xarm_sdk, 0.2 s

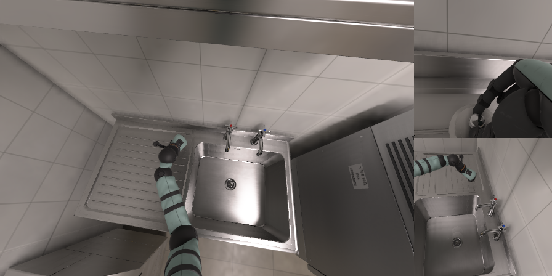R 520 239 355, 12 36 -92, 90 -43 -5, 6, tips 14 31 124, 22 60 125, 5 45 62, -12 43 55, -28 40 51. Base. Camera 257 8 1135, 38 5 -92, 14 -99 0
arm.set_servo_cartesian([519.9, 239.3, 354.9, -176.8, -22.2, 63.5])
arm.set_gripper_position(52)
arm.move_thumb(14.4, 31.2, 124.2)
arm.move_index(21.5, 59.6, 125.4)
arm.move_middle(5.0, 44.7, 62.5)
arm.move_ring(-11.8, 42.8, 55.3)
arm.move_little(-27.7, 39.8, 51.2)
base.move(0.0, 0.0, 0.0)

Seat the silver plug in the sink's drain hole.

arm.set_servo_cartesian([500.3, 189.3, 354.4, -177.1, -21.8, 56.1])
arm.set_gripper_position(0)
arm.move_thumb(18.6, 53.2, 116.1)
arm.move_index(19.5, 39.0, 116.4)
arm.move_middle(5.0, 44.7, 62.4)
arm.move_ring(-11.6, 42.3, 55.6)
arm.move_little(-27.4, 39.8, 51.1)
base.move(-0.2, 0.1, 0.0)
